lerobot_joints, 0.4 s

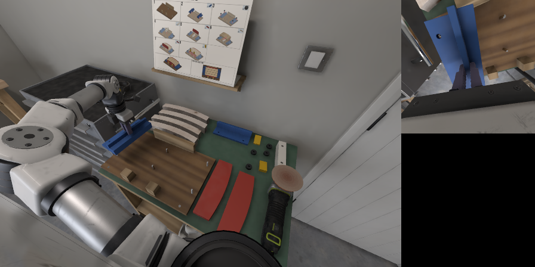R joints -88 109 111 69 64 78 -144, 594 523 172, 1 0 -100, -19 -98 0, 11. Torso joints 668. Base. Head 22 45. Camera 245 31 662, 66 27 -71, 37 -93 0
{"j1.pos": -88.0, "j2.pos": 109.2, "j3.pos": 111.4, "j4.pos": 69.1, "j5.pos": 63.7, "j6.pos": 77.9, "j7.pos": -143.5, "grip.pos": 10, "t1.pos": 667.6, "forward.pos": 0.0, "left.pos": 0.0, "turn_left.pos": 0.0, "pan.pos": 22.0, "tilt.pos": 44.9}

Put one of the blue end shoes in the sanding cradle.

{"j1.pos": -82.8, "j2.pos": 102.7, "j3.pos": 115.0, "j4.pos": 58.5, "j5.pos": 65.4, "j6.pos": 76.1, "j7.pos": -144.4, "grip.pos": 0, "t1.pos": 667.7, "forward.pos": -0.1, "left.pos": 0.1, "turn_left.pos": 0.0, "pan.pos": 21.9, "tilt.pos": 44.9}
